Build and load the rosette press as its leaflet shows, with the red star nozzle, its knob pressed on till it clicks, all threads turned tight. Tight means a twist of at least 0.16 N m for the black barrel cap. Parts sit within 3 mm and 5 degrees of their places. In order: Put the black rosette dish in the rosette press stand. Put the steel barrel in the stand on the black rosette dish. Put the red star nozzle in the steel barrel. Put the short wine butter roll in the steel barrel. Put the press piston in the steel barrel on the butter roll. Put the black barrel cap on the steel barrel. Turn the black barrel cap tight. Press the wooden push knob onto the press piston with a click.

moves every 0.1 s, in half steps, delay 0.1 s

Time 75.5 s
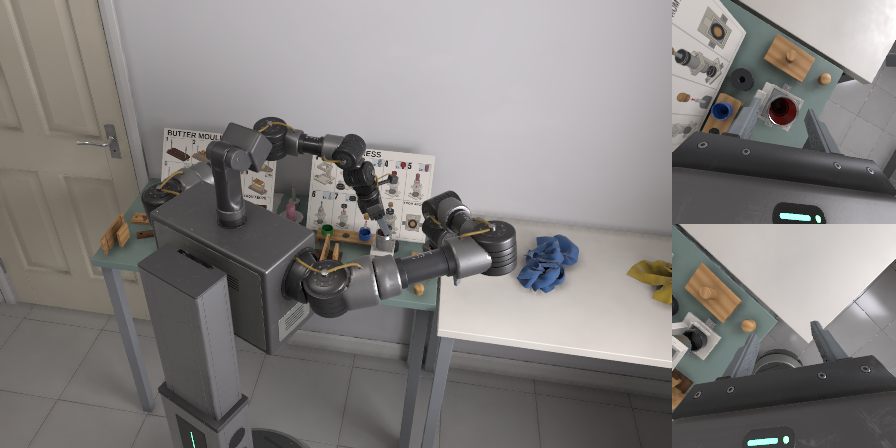C538 R587806583522595522570500429072e593722516 L544795631541591504511499401062e456726645

L422478566500470500500
L412488577499464502500e432480547
L411494585499462502500e427472544
L416504588501462503500e432480538
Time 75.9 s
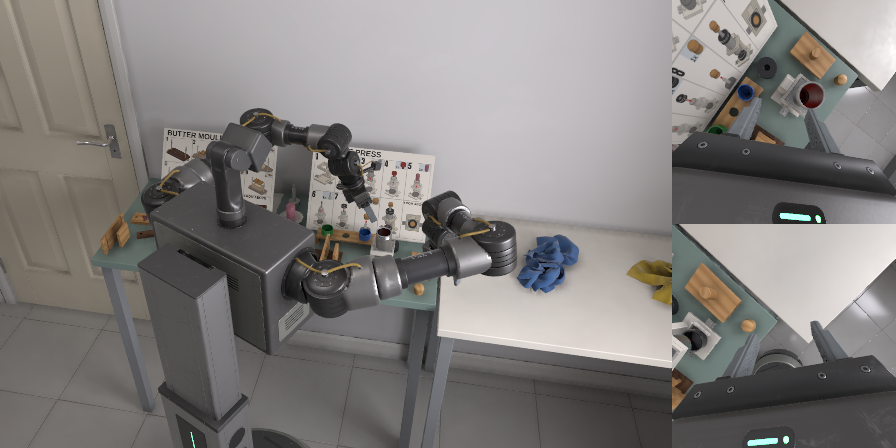C538 R586806584522595522570500429072e593722516 L529791643539591512531499405062e443722654

L420514589502460501500
L425522592500460500500e440500530
L426528595500460500500e440492526
L426528595500462500500
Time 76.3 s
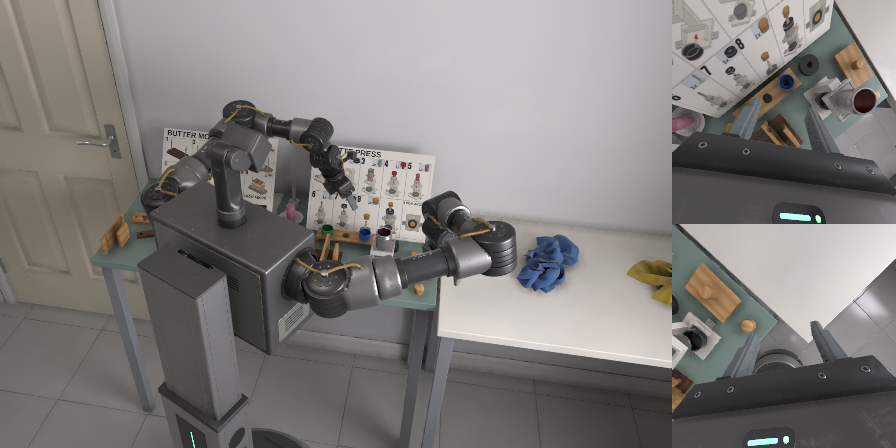C538 R587806583522595522570500429072e593722516 L514794660535591522555499416062e430721660

L423528591500462500500
L416528588499460502500
L412528581501460503500
L407526574502462501500
